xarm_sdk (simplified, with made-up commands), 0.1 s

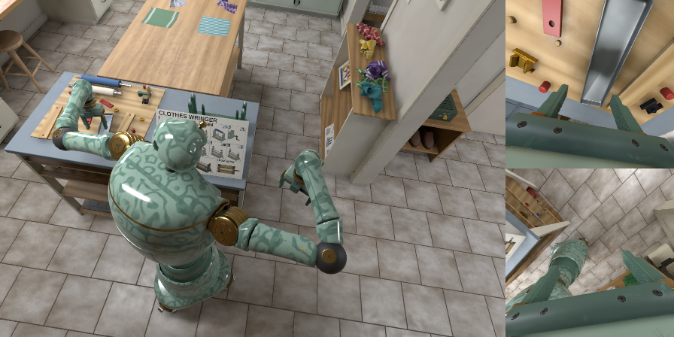R 341 -331 278, 0 0 -100, 0 -100 0, 110. L 138 682 66, -18 -17 -97, 68 -74 0, 74. Base. Camera -206 -438 1219, 48 27 -84, 60 -80 9
right.set_servo_cartesian([340.9, -330.6, 278.0, -180.0, 0.1, 0.0])
right.set_gripper_position(850)
left.set_servo_cartesian([137.8, 682.2, 66.3, 179.7, 14.5, 42.5])
left.set_gripper_position(572)
base.move(0.0, 0.0, 0.0)

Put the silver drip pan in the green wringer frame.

right.set_servo_cartesian([340.8, -330.1, 278.3, -180.0, 0.1, 0.0])
left.set_servo_cartesian([139.9, 680.5, 65.9, 179.7, 14.5, 42.3])
base.move(-0.1, 0.2, 0.0)
